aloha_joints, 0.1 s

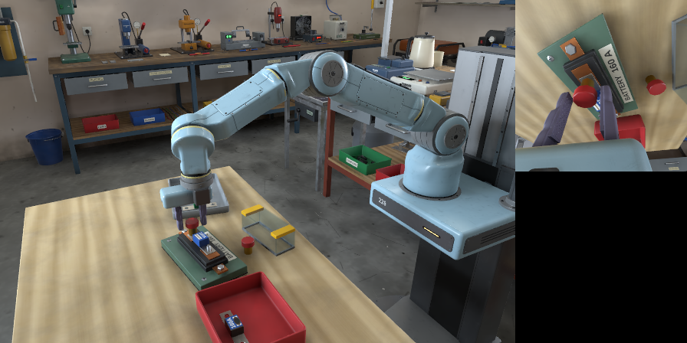R joints 8 59 13 56 -35 79 -105, 736 -27 931, 0 0 -100, -100 6 0, 40. Torso joints 527. Base. Camera 946 729 1399, -38 -82 -42, -90 43 -2
[0.140, 1.024, 0.234, 0.976, -0.603, 1.376, -1.828, 0.56, 0.527, 0.000, 0.000, 0.000]

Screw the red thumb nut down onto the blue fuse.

[0.180, 1.041, 0.311, 0.956, -0.686, 1.402, -2.250, 0.56, 0.527, 0.000, 0.000, 0.000]
